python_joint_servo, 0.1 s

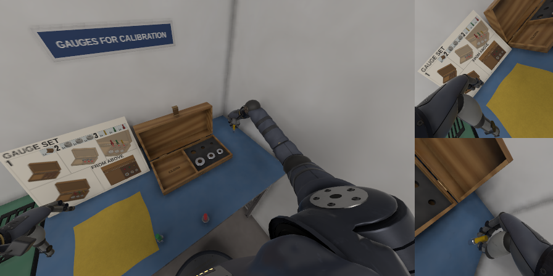R joints 32 42 -10 75 40 -66 -18, 632 -477 103, 5 -22 -97, 98 20 1, 4, tips 14 35 124, 25 55 126, 6 52 124, -10 40 59, -21 40 54. L joints 42 89 -60 133 52 -47 44, 419 316 153, 0 0 -100, -97 23 0, 96, tips 15 12 123, 21 -105 125, 4 -107 126, -13 -107 122, -28 -105 102. Torso joints 790. Base. Camera 123 -36 644, 64 -32 -70, -45 -89 0
right.servo_j([0.567, 0.726, -0.175, 1.312, 0.700, -1.145, -0.321])
right.gripper.move(0.004)
right.move_thumb(0.014, 0.035, 0.124)
right.move_index(0.025, 0.055, 0.126)
right.move_middle(0.006, 0.052, 0.124)
right.move_ring(-0.010, 0.040, 0.059)
right.move_little(-0.021, 0.040, 0.054)
left.servo_j([0.734, 1.552, -1.048, 2.315, 0.906, -0.828, 0.760])
left.gripper.move(0.096)
left.move_thumb(0.015, 0.012, 0.123)
left.move_index(0.021, -0.105, 0.125)
left.move_middle(0.004, -0.107, 0.126)
left.move_ring(-0.013, -0.107, 0.122)
left.move_little(-0.028, -0.105, 0.102)
torso.move(0.790)
base.move(0.000, 0.000, 0.000)

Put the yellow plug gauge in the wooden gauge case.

right.servo_j([0.560, 0.664, -0.188, 1.397, 0.656, -1.215, -0.174])
right.gripper.move(0.000)
right.move_thumb(0.017, 0.050, 0.119)
right.move_index(0.022, 0.044, 0.121)
right.move_middle(0.006, 0.048, 0.122)
right.move_ring(-0.010, 0.040, 0.058)
right.move_little(-0.021, 0.041, 0.052)
left.servo_j([0.734, 1.553, -1.048, 2.316, 0.905, -0.827, 0.761])
left.move_index(0.021, -0.105, 0.124)
left.move_middle(0.004, -0.106, 0.125)
left.move_little(-0.028, -0.104, 0.102)
